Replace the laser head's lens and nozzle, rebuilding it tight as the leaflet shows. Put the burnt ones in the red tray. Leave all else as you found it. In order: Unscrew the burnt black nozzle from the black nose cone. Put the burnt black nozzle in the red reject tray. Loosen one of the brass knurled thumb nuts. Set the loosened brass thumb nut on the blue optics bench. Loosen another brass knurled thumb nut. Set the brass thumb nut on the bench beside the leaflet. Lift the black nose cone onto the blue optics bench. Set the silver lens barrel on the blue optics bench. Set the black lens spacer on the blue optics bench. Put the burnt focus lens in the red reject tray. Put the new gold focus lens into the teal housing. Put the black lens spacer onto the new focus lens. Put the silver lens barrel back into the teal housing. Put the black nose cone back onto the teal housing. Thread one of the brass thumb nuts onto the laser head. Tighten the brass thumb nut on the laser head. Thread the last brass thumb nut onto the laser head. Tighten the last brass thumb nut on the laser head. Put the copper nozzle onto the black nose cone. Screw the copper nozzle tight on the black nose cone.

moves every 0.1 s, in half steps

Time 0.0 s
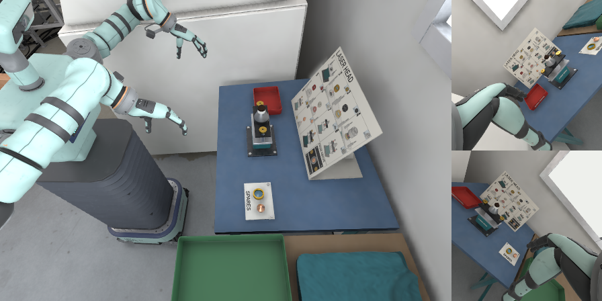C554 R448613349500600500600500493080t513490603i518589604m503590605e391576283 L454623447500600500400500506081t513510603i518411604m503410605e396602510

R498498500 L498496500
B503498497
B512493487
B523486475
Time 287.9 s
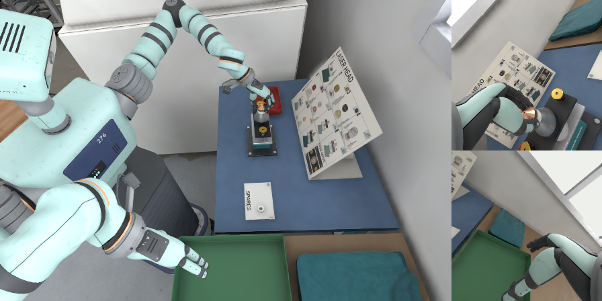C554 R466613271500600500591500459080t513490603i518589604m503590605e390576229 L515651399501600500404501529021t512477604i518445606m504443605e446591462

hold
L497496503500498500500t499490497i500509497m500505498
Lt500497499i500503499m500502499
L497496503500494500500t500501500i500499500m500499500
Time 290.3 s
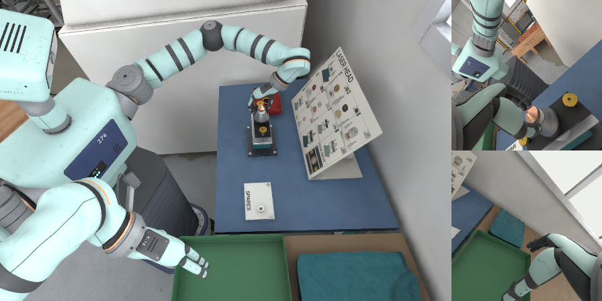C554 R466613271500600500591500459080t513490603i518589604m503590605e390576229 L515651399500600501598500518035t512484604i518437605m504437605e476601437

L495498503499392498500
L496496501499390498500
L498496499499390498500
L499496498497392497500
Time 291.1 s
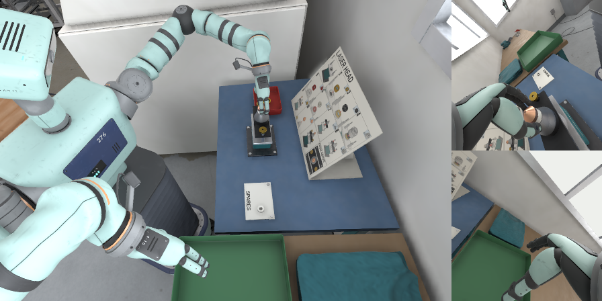C554 R466613271500600500591500459080t513490603i518589604m503590605e390576229 L515651400499600501474498597035t512484604i518437605m504437605e451595461

L497496497497478497500
hold
L498498499
L496496499501502498500
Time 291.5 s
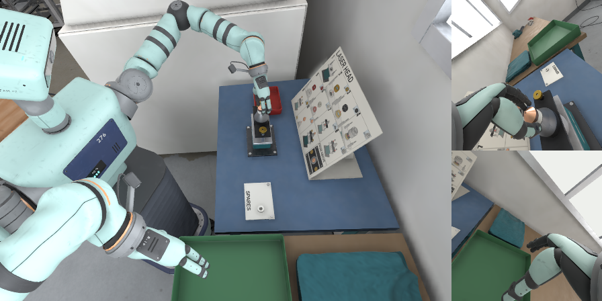C554 R466613271500600500591500459080t513490603i518589604m503590605e390576229 L515651400500600500465500594035t512484604i518437605m504437605e449593461

hold
L496496501t500496500i500504500m500505500
hold
L498498501500502500500t500496500i500505500m500505500
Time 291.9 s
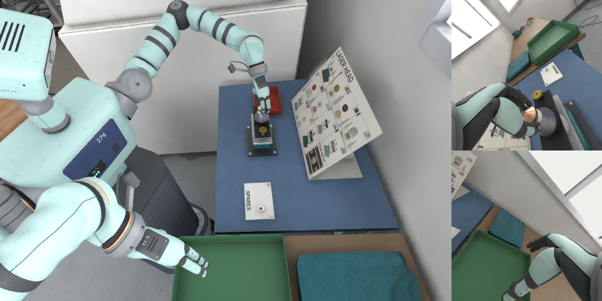C554 R466613271500600500591500459080t513490603i518589604m503590605e390576229 L515651400500600500465500594029t512482604i518440605m504440605e449593461

L498496499t500496500i500504500m500505500
L496496499500502500500i500504500m500505500
Lt500497500i500505500m500499500
L496496499501506498500i500502499m500501499
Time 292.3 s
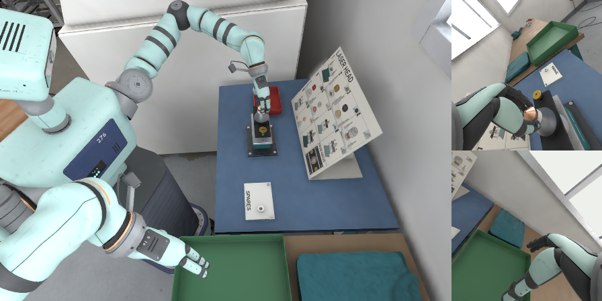C554 R466613271500600500591500459080t513490603i518589604m503590605e390576229 L515651400500600500467500594024t512479604i518443606m503443606e449593461

L498496499501510498500t501491498i499505498m500504498
L498496501500526500500t501489497i499506498m500505498
L498498501502552501500m500504499
L498498499502572501500i500507499m500505499
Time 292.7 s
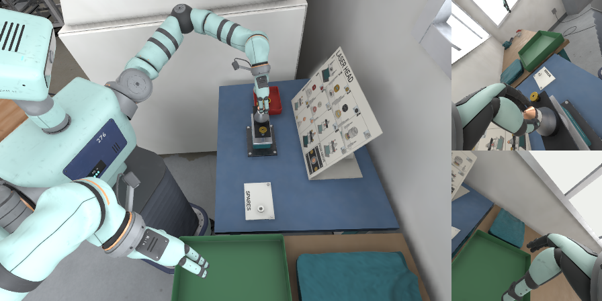C554 R466613271500600500591500459080t513490603i518589604m503590605e390576229 L515651400501600501489500599022t513477604i517443605m503443605e453597460

L498496499500584500500t500490498i500508498
Re502502501 L496496499500590500500t500488497i500509498m501506499e564542455
L496498499502590501500t500486496i499510497m501506498
L497496497504592501500
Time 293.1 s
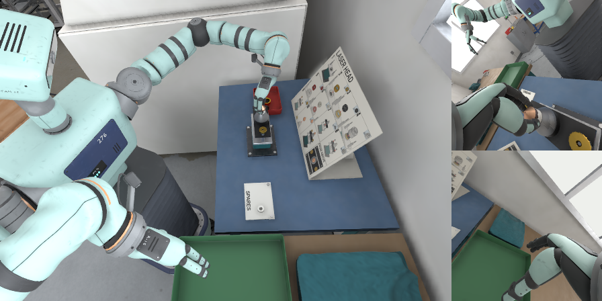C554 R466613271500600500591500459080t513490603i518589604m503590605e390576229 L515651400501600500552500585021t513478604i518444605m503444605e465606452

L497496497502592501500t500485496
L497496497502592501500
L497496497502592501500
L497496497502592499500
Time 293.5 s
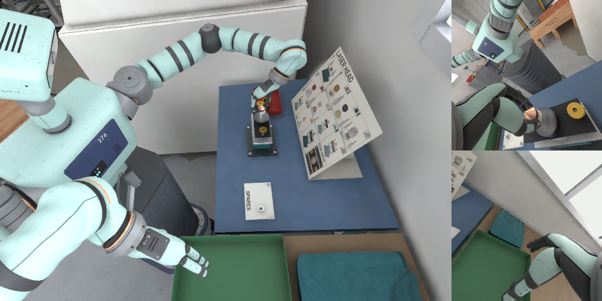C554 R466613272500600500591500459080t513490603i518589604m503590605e390576229 L515651400500600499595500532021t514478604i517445605m504445605e475604440

L495496497502592499500
L495496497504592499500
Re504502501 L495496497504592499500t498484496i500509498e511450457
L496496499502588501500
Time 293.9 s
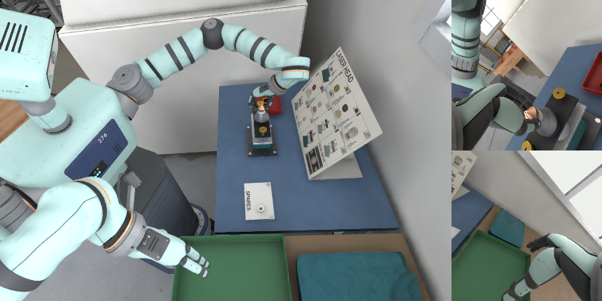C554 R466613271500600500591500459080t513490603i518589604m503590605e390576229 L515651400501600500593499464021t515479604i517445605m504445605e478595431

L496496499502580501500
L494496498502570501500t497484495
L494496498502560501500
L494496498500550500500
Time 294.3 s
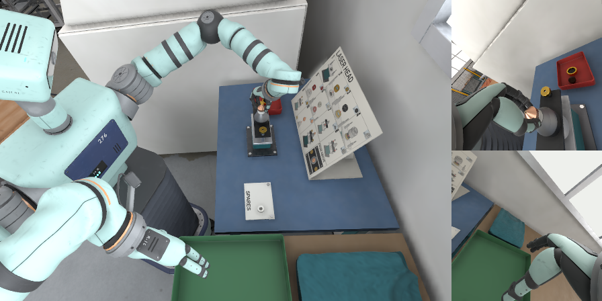C554 R466613271500600500591500459080t513490603i518589604m503590605e390576229 L515651400500600501562500421021t515478604i518444605m504445605e478589429

L494496498501540498500t495485495
L494496498501528498500
hold
L494496498500504500500
